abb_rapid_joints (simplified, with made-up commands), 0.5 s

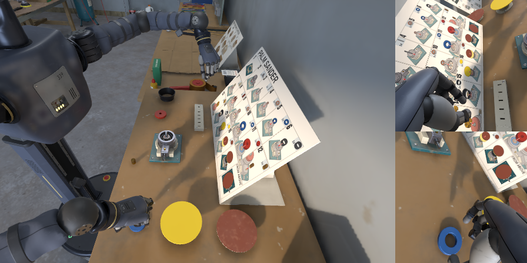R joints 55 73 -70 124 74 -49 0, 429 -227 39, -2 -2 -100, 64 77 -3, 38, tips 15 10 114, 15 83 115, 6 43 74, -10 40 66, -21 39 59. L joints 99 75 -88 95 112 -68 -31, 521 360 214, 0 0 -100, -64 77 0, 2, tips 15 -35 124, 16 -60 126, 6 -43 74, -10 -41 66, -21 -39 60. Torso joints 684. Base. Camera 624 -430 656, -10 70 -70, 98 20 6
T_ROB_R: MoveAbsJ [55.0,73.4,-70.2,124.4,74.3,-48.5,-0.2], v10, fine, tool0;
T_ROB_R: g_MoveTo 38.3;
T_ROB_R: Set_thumb [15.3,10.1,113.8];
T_ROB_R: Set_index [15.0,83.4,115.1];
T_ROB_R: Set_middle [6.4,43.4,74.2];
T_ROB_R: Set_ring [-9.9,40.2,66.1];
T_ROB_R: Set_little [-21.3,38.9,59.4];
T_ROB_L: MoveAbsJ [99.1,75.0,-88.1,95.3,111.8,-68.2,-31.3], v10, fine, tool0;
T_ROB_L: g_MoveTo 1.9;
T_ROB_L: Set_thumb [14.8,-34.6,124.4];
T_ROB_L: Set_index [15.6,-59.6,125.7];
T_ROB_L: Set_middle [6.1,-43.4,74.0];
T_ROB_L: Set_ring [-9.8,-40.7,65.7];
T_ROB_L: Set_little [-21.0,-38.9,59.7];
Set_torso [683.5];
Set_base [0.0,0.0,0.0];

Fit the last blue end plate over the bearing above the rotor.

T_ROB_R: MoveAbsJ [53.0,72.6,-71.3,123.2,72.0,-46.5,-0.2], v40, fine, tool0;
T_ROB_R: g_MoveTo 37.9;
T_ROB_R: Set_thumb [15.4,10.1,113.8];
T_ROB_R: Set_index [15.7,83.0,114.4];
T_ROB_R: Set_middle [6.4,43.5,74.3];
T_ROB_R: Set_ring [-9.9,40.3,65.4];
T_ROB_R: Set_little [-21.0,39.0,59.5];
T_ROB_L: MoveAbsJ [99.1,74.9,-88.1,95.3,111.8,-68.2,-31.3], v10, fine, tool0;
T_ROB_L: g_MoveTo 2.3;
T_ROB_L: Set_thumb [15.0,-35.2,124.5];
T_ROB_L: Set_index [15.3,-59.5,125.6];
T_ROB_L: Set_middle [6.0,-43.4,73.6];
T_ROB_L: Set_ring [-9.8,-40.8,65.7];
T_ROB_L: Set_little [-21.2,-39.4,59.4];
Set_base [0.1,0.0,0.0];
